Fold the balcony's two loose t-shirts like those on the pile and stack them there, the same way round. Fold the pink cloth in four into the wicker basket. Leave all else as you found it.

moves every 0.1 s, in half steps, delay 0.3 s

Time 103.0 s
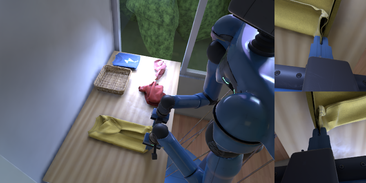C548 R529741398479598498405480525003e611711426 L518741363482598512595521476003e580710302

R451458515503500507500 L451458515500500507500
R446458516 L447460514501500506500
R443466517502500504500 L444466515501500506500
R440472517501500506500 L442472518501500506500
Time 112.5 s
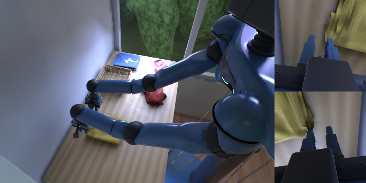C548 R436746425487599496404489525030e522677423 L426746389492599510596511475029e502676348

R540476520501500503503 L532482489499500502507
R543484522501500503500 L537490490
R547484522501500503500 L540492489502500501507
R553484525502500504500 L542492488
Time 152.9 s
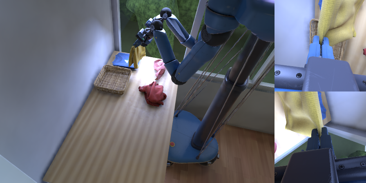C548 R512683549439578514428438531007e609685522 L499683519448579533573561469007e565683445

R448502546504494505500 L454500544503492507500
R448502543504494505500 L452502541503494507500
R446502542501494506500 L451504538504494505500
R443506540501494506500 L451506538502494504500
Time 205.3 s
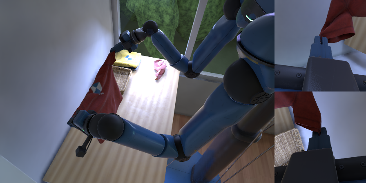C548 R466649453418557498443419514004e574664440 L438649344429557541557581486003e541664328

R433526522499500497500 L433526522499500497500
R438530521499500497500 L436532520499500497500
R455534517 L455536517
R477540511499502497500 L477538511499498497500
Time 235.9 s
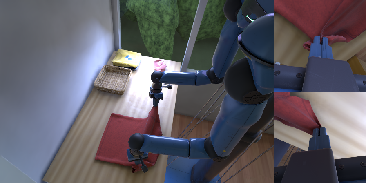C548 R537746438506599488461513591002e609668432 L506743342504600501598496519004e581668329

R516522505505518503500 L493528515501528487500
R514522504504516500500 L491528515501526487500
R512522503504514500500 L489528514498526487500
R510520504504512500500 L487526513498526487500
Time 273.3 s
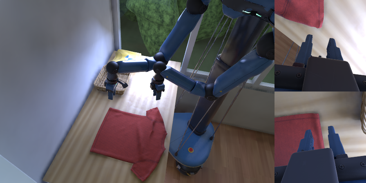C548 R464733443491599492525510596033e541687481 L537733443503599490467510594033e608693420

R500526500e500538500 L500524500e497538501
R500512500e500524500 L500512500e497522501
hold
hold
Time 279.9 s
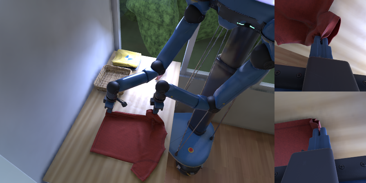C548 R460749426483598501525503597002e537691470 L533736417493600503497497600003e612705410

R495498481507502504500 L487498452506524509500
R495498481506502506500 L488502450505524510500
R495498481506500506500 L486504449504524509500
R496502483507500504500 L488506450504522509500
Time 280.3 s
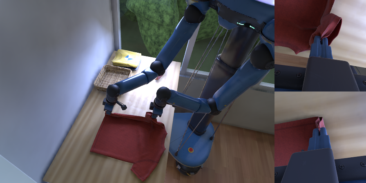C548 R459748422479598507526499597002e535688465 L530734405488599510519492598003e611705406

R496502483506500506500 L487508452505520510500
R496504483506500506500 L489514453505518510500
R497508486504500505500 L488520455503518511500
R497508486503502507500 L489524456503516511500
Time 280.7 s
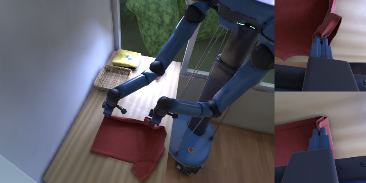C548 R458748418476596511526496596002e534686462 L528735395484597516535491593003e611704403

R497510486505500508500 L489528456503514511500
R497510486505500508500 L490530459503512511500
R497510486505500508500 L489530460503510511500
R497512486505500508500 L489530460501508510500
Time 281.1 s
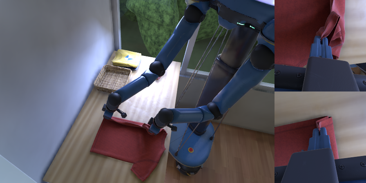C548 R457750414471594515527493596002e534683458 L524741384478595522549492587003e611704398

R497512486502500508500 L491532461501506510500
R496512488502502508500 L491536464503504511500
R497514489504502509500 L493536470503504511500
R501512491504500509500 L494530475502502508500
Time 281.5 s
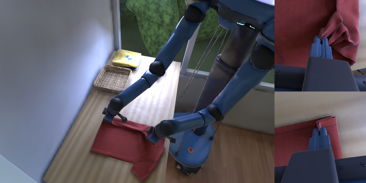C548 R457752412466592518528492596002e533680455 L522747376473593525554494584003e610703395

R500508496 L497522482501502506500
R499504497 L500512493
L501504498499500502500
L500500500
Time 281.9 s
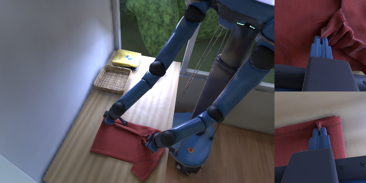C548 R456755409460590520529492595002e533677451 L521755370467590528557496582003e610703392

hold
L501500503
L503500511
R499502502502500501513 L503500518500500500513
L501500514
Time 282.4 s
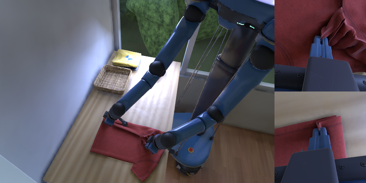C548 R456755409460590520529492595002e533677451 L521755369466590527557496582003e610703392

hold
hold
L500498500
hold
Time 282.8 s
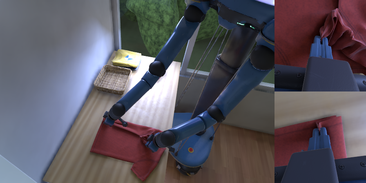C548 R456756409460589520529491595002e533676451 L521755372466590527557496582013e611703394

hold
hold
hold
hold
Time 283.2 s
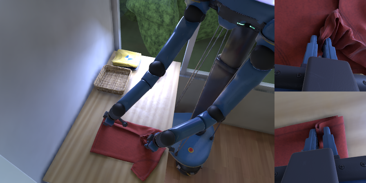C548 R456756409460589521529491595015e533676451 L521755372466590527557496582016e611703394

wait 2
R498498492494498501500 L494500491
R497498482489496503500 L488500481
R494498475483494504500 L483498471
R493498472481492505503 L481498465500500500503
R493494472483494504500 L482494468497502493500
R497488477489496503507 L487488476491502488506
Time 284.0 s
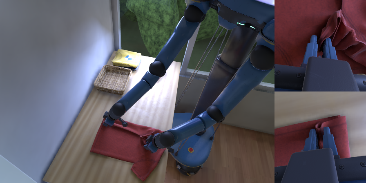C548 R455755406458590515527497596015e534679452 L519755369466590528557496582016e608702391

R500474481 L493474481487504483500
R502468485497500501503 L496462483488506478510
R505464489499502497500 L497456486486508477500
R508464495500504493503 L498458492486510480503
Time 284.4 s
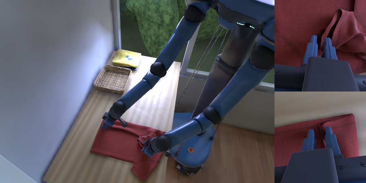C548 R454754401456590504523507597022e535681454 L516754363471592525558496582016e603699388

R508460495500506488500 L498460496487510483500
R509460496502506485503 L497460498487512483503
R511458497501508484500 L497462498489514484500
R513460498501508484500 L497464498489514484500
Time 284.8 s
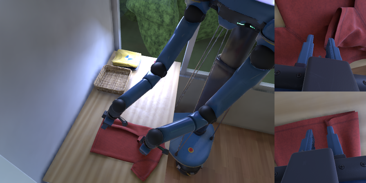C548 R455746399458591503525508597028e535681453 L515745360487598517562495579029e594694386

R508466498501506487500 L498470496490512487500
R507474500501506491500 L498478499494508491500
R504484500 L500490500498504496500
R502494501501500498500 L500496500
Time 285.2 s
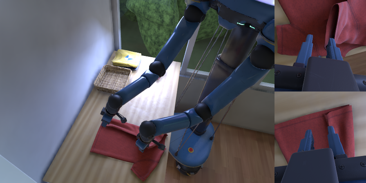C548 R457737398469595506530504595031e532677451 L514737360501600508568493573032e587690386

hold
hold
hold
R500500500
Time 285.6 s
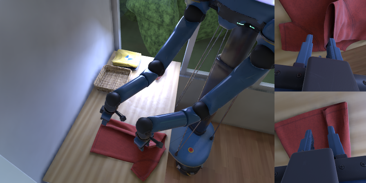C548 R458734398473596507533502594031e531675450 L514734360505600505571493570032e584688386

L502500501500500500492
L505500503
L506500506500500500484
L506502506
L506502506500500500477
L507502507
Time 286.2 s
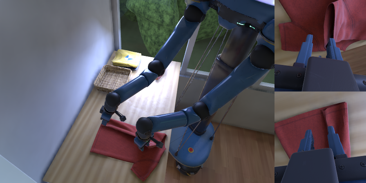C548 R458734398473596507533502594031e531674450 L514734360505600505571493570032e585688386

L507500507500500500493
L506500506
L504500505
hold
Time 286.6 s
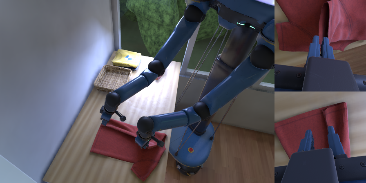C548 R458734398473596507533502594031e531674450 L516735361505600505571493570008e586689387

L502500501
L502500501
hold
hold
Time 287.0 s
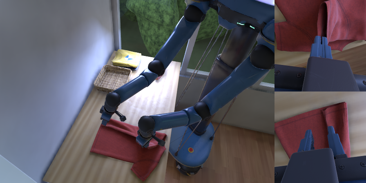C548 R458734398473596507533502594031e531674450 L517735362505600505571493570002e587690388

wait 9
L505496510502498504500
L511494521504494509500
L515492533506490513500
L519490542508488517500
L521490546509488520500
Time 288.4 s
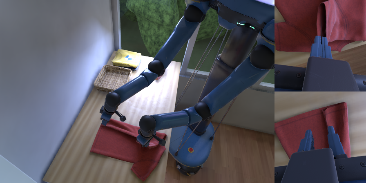C548 R458734398473596507533502594031e531674450 L517735364503600507570493571002e588691388

L519492545511488521500
L518496546513488517500
L518498546512486515500
L518500546512486512500
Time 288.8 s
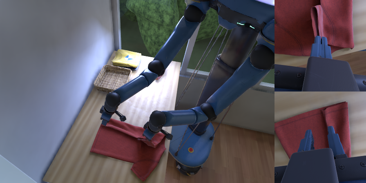C548 R458734398473596507533502594031e531674450 L522732374486598513563499578001e601700394

L518500546512488512500
L515500537511490509500
L509500527507492507500
L505500515
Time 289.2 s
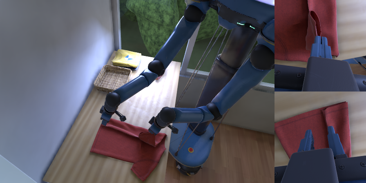C548 R458734398473596507533502594031e531674450 L526732384475595519555498583001e612704398

hold
hold
hold
hold
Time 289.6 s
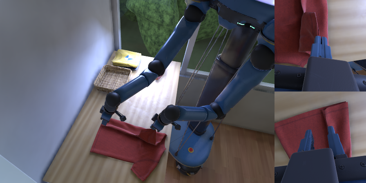C548 R458734398473596507533502594031e531674450 L527732388471593522552497585000e615705400

hold
hold
hold
hold
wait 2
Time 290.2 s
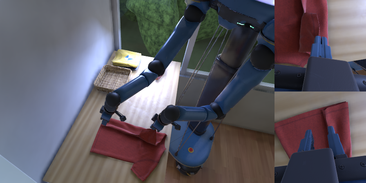C548 R458734398473596507533502594031e531674450 L527732388471593522552497585000e615705400

hold
hold
hold
hold
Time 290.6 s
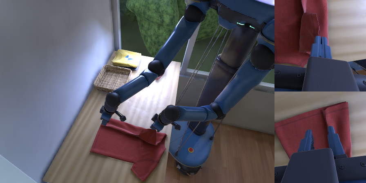C548 R458734398473596507533502594031e531674450 L527732388471593522552497585001e615705400

hold
hold
hold
hold
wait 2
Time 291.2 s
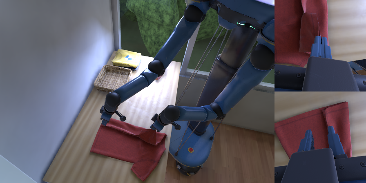C548 R458734398473596507533502594031e531674450 L527732388471593522552497585001e615705400

hold
hold
hold
hold
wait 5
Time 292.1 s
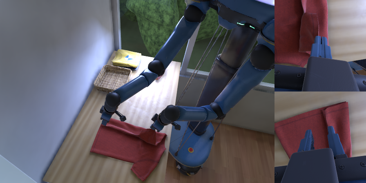C548 R458734398473596507533502594031e531674450 L527732388471593522552497585001e615705400

hold
hold
hold
hold
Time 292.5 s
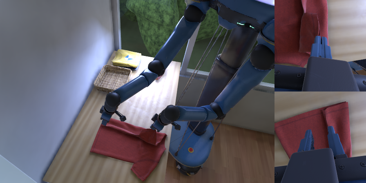C548 R458734398473596507533502594031e531674450 L527732388471593522552497585001e615705400

hold
hold
hold
hold
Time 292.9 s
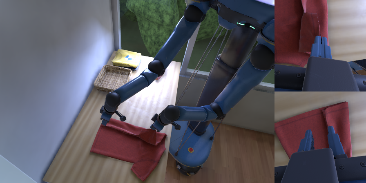C548 R458734398473596507533502594031e531674450 L527732388471593522552497585001e615705400

hold
hold
hold
hold
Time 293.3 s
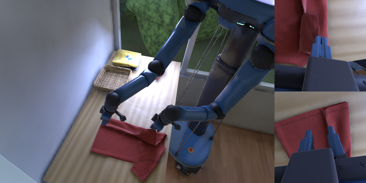C548 R458734398473596507533502594031e531674450 L527732388471593522552497585001e615705400

hold
hold
hold
hold
hold
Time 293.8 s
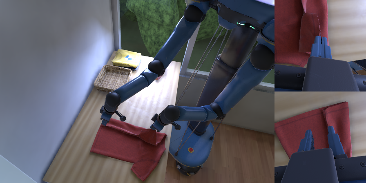C548 R458734398473596507533502594031e531674450 L527732388471593522552497585001e615705400

hold
hold
hold
hold
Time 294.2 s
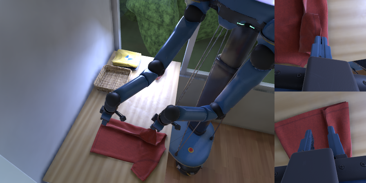C548 R458734398473596507533502594031e531674450 L527732388471593522552497585001e615705400

hold
hold
hold
hold
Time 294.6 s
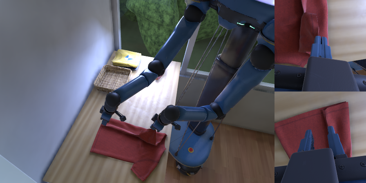C548 R458734398473596507533502594031e531674450 L527732388471593522552497585001e615705400

hold
hold
hold
hold
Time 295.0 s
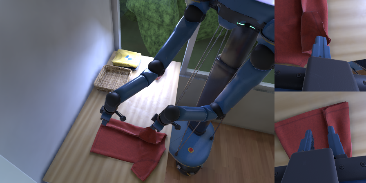C548 R458734398473596507533502594031e531674450 L527732388471593522552497585000e615705400

hold
R499500497499500502500 L501500503499494497510
R499500494496498502497 L499502506498488496509
R500504493496496502500 L496504510494480494500
R498508492495496504500 L497508512492476490508
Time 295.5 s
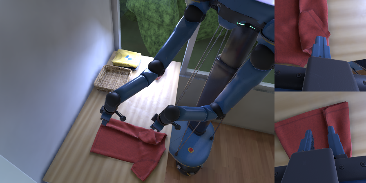C548 R458734398473596507533502594031e531674450 L527732388471593522552497585000e615705400

R498512492495496504500 L497510512493474489500
R498514492495494504495 L498512511492472490511
R498516492495494504500 L499516509492472490500
R498518492494496506497 L502518508492474490507
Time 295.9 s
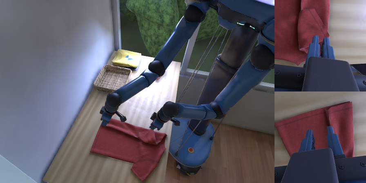C548 R458735396471596504531506595028e532675450 L527733390473595514540498592008e615705401

R498522492494496506500 L502520508494474491500
R500524493495494504500 L500522507494474491505
R499526494495494504500 L501522506492474490500
R497528493494496506495 L503524507493474489504
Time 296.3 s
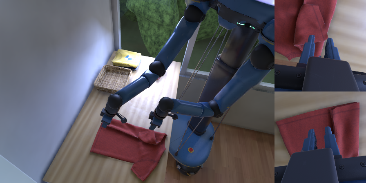C548 R457739395468595499527510596020e533677451 L526737392479598503520501598025e613705403

R497528493495496504500 L503528507494476491500
R499530494496496502500 L504530505495480492500
R499538497 L504538505498490496500
R499542497499500502496 L501546506
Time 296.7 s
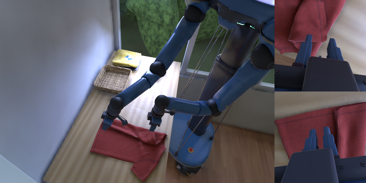C548 R457745393464593494523515596015e534679452 L527742393487599495500505600034e611705405

R499536497 L502542504500500500500
R501530498 L503532502
R500514500 L502518501
R502504501
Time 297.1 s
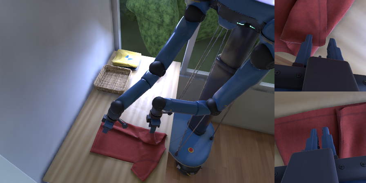C548 R456753392463593492521516596011e533677451 L527751395491599491491508599034e612705406

hold
hold
L500500507
L501500514
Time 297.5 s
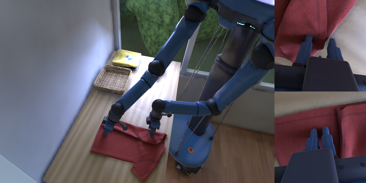C548 R456756392463592492521517596011e531674449 L528755395491599491491508599034e612705406

L502500520
L501500524498500499500
L502500527
L504500528
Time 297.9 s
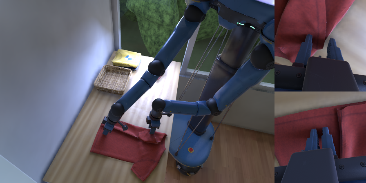C548 R456756392463592492521517596011e531674449 L528755397491599491491508599034e613705407

L504502528
L504504528
L505504526
L506504525
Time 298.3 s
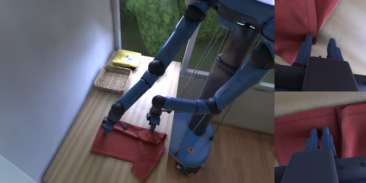C548 R456756392463592492521517596011e531674449 L529756403491599490491509599034e613705408

L504504521
L502504515
hold
hold
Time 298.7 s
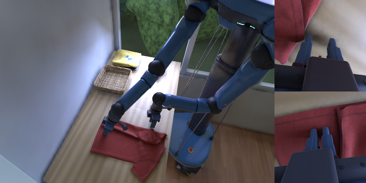C548 R456756392463592492521517596011e531674449 L530756408491599490491509599034e614705409

hold
L500500500
L500498500
L501490498500506500500
L502478497502514501500
